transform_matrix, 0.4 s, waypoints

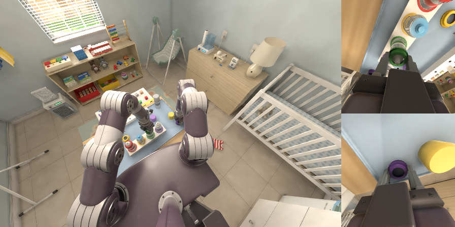R 378 -343 26, 0 0 -100, 100 -3 0, 50. L 381 -67 155, 0 0 -100, 88 48 0, 47. Base. Camera -2 -37 945, 46 -26 -85, -50 -87 0
right matrix: 0.034 0.999 -0.002 0.378 0.999 -0.034 0.004 -0.343 0.004 -0.002 -1.000 0.026; gripper: 0.050
left matrix: -0.482 0.876 0.003 0.381 0.876 0.482 -0.003 -0.067 -0.004 0.001 -1.000 0.155; gripper: 0.047
base: 0.000 0.000 0.000

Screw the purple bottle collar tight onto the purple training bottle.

right matrix: 0.034 0.999 -0.003 0.379 0.999 -0.034 0.003 -0.343 0.003 -0.004 -1.000 0.023
left matrix: -0.483 0.876 0.009 0.380 0.876 0.483 -0.002 -0.066 -0.006 0.007 -1.000 0.146; gripper: 0.037
